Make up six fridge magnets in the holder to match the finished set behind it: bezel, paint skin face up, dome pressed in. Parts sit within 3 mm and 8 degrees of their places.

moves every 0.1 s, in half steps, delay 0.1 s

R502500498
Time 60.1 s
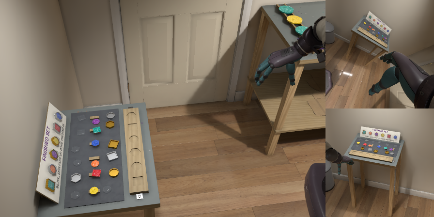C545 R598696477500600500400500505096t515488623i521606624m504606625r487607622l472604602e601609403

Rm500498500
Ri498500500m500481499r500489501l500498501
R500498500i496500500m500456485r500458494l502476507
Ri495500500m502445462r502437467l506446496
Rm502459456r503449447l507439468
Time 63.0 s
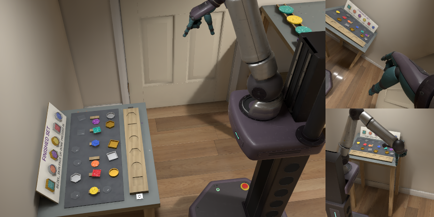C545 R537696556500600500401500489072t515488623i516605624m506544574r490540567l479539560e552609484

B517464510
B514471508
B511478506
B507486504
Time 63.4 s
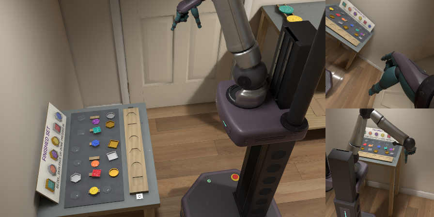C545 R523696570500600500401500485072t515488623i515605624m506544574r490540567l479539560e542608497

B503493502
hold
hold
hold
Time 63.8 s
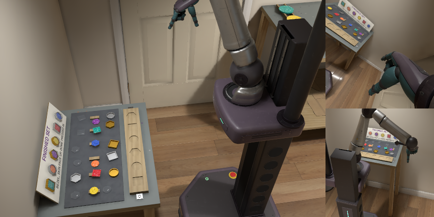C545 R521696572500600500401500485072t515488623i516605624m506544574r490540567l479539560e540608501

hold
hold
Re482508499
Re457518500
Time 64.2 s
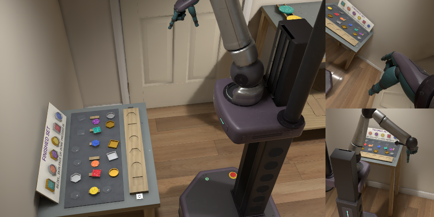C545 R521696572500600500401500485072t515488623i516605624m506544574r490540567l479539560e539609501

Re437530499
Re427540501
Re423548502
Re422554506
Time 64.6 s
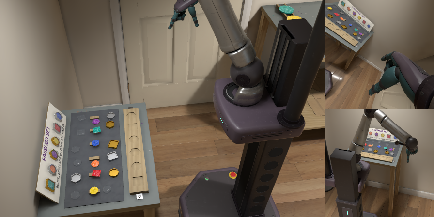C545 R521696572500600500401500485072t515488623i516605624m506544574r490540567l479539560e530613501

Re420560509
Re435554510
hold
hold
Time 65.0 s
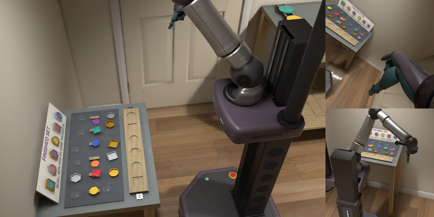C545 R521696572500600500401500485072t515488623i515605624m506544574r490540567l479539560e517622502

hold
hold
R494508487500502500500t500511501i500489501
R482518471
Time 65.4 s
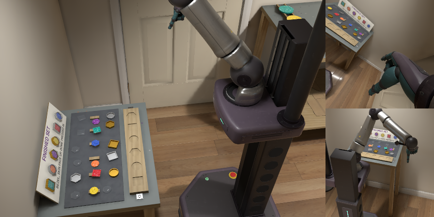C545 R521696572500600500401500485072t515488623i515605624m506544574r490540567l479539560e515624502

R464534446500506500500t500513501i500487500e480502445
R449548424500508500500t500510497i499487489e473506422
R439558410500508500500t500512490i500486484e473510407
R436560404500508500500t501513483i501489485e478512400
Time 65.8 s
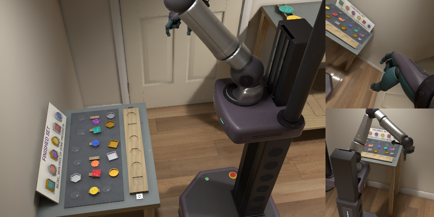C545 R515702563500600500401500488044t515505623i515584620m506544574r490540567l479539560e513624494

R436562404500510500500e481514400
R436562406500510500500t500507491i500497497e487518399
R436562406500510500500t500503497i500497499e492520400
R436560406500510500500t500504499e496524399
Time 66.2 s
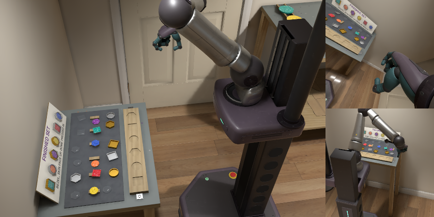C545 R503713546500600500400500494028t516517607i516576608m506544574r490540567l479539560e509627476

R436560406500510502500t500504499i501494499m500500499r500500499l500500499e500526400
R436562406500510502500t500501500i500499500m501500500e504528402
R436562406500508502500t500503499i500496499e510532402
R436562408500508500500t500499500i499502500m500500501e513534404
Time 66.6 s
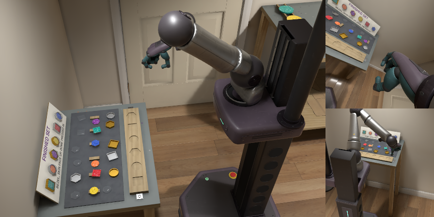C545 R491724530500600500400500500023t516520606i517572607m506544574r490540566l479539559e509631459

R436560408500510500500i500502500
R436560408500510500500
R436562406500510502500
R434562406500510502500
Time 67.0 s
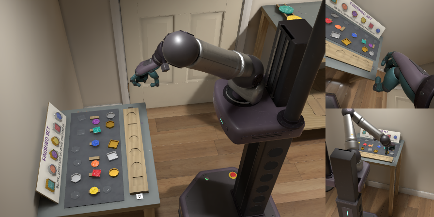C545 R480735513501600500400501506024t516520606i517574607m506544575r490540566l479539559e512637443

R434562406500510502500
R434560408500510500500e527546428
R436562408500508500500
R434560408500508502500
